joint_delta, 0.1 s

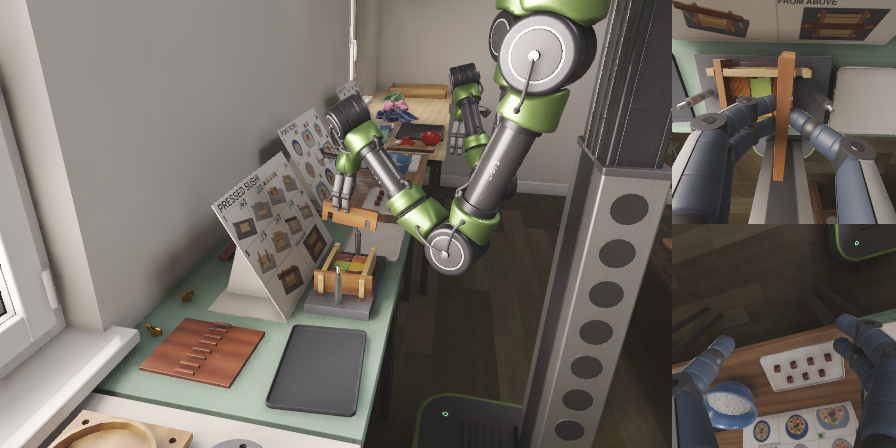R joints 63 0 142 -23 -107 -158, 197 -541 1012, 0 0 -100, 16 99 0, 92, tips 0 -55 145, 12 54 147, -12 54 147. L joints -23 11 124 37 -110 128, 451 8 993, 11 2 -99, -5 -100 -2, 6, tips 0 11 145, 12 -13 146, -12 -12 147. Torso joints 621. Base. Camera 198 1061 1428, 23 -88 -41, -97 -25 0

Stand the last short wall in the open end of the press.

R500500501500499500501t500500500i500500500m500500500 L469489418475564534494t500483492i500514494m500516493 B500500500
